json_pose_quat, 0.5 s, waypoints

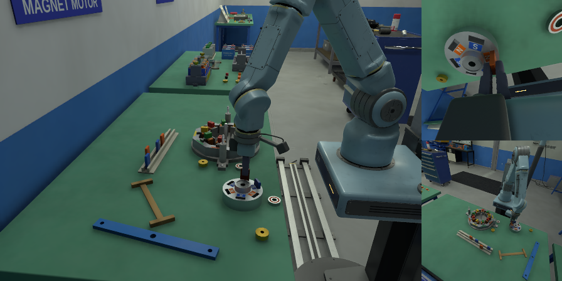R 431 185 68, 0 0 -100, -11 -99 0, 6. Base. Camera 450 920 498, 9 -90 -43, -99 -10 1
{"arm": {"position": [0.431, 0.185, 0.068], "rotation": [0.001, -0.998, 0.057, 0.002], "gripper": 0.006}, "base": [0.000, 0.000, 0.000]}

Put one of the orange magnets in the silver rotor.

{"arm": {"position": [0.431, 0.185, 0.054], "gripper": 0.000}}
